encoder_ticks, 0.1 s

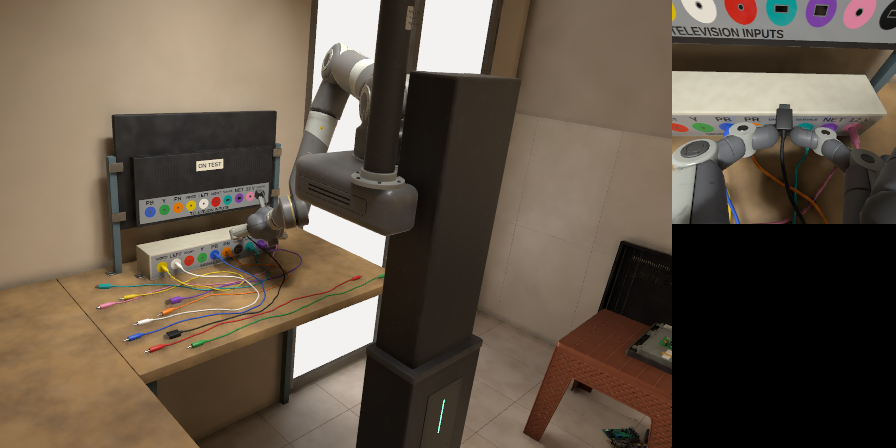R joints 29 78 19 117 13 -78 88, 641 -47 99, 85 -2 -53, -3 -100 0, 12, tips 0 -18 159, 30 126 155, 0 17 161, -30 125 157. Torso joints 984. Base. Camera -623 775 675, 69 -65 -33, -66 -74 8
2378,2931,2264,3378,2193,1158,3047,12,0,-18,159,30,126,155,0,17,161,-30,125,157,984,0,0,2048

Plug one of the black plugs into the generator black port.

2392,2966,2253,3383,2172,1121,3053,0,0,4,143,30,126,155,0,-19,134,-30,125,156,984,0,0,2048
